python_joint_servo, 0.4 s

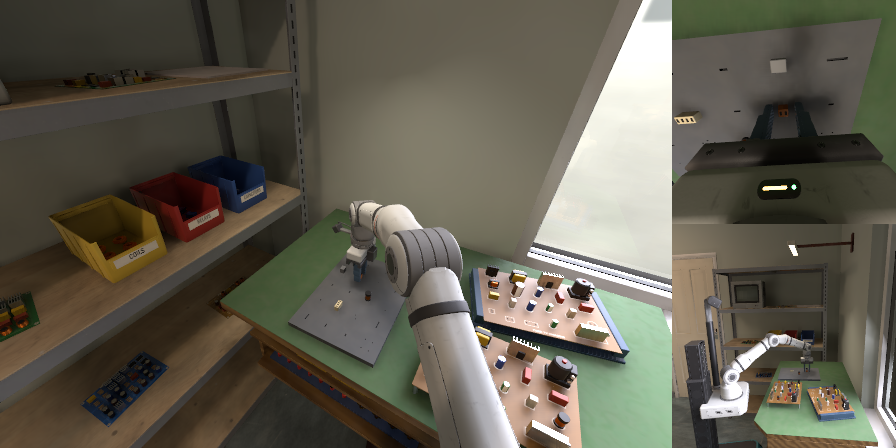R joints -26 55 59 0 66 128, 692 308 29, 0 0 -100, 98 -21 0, 30. Torso joints 407. Base. Camera 9 177 659, 81 25 -54, 30 -96 0
arm.servo_j([-0.454, 0.968, 1.032, 0.000, 1.143, 2.234])
arm.gripper.move(0.030)
torso.move(0.407)
base.move(0.000, 0.000, 0.000)

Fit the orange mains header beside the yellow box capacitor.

arm.gripper.move(0.000)
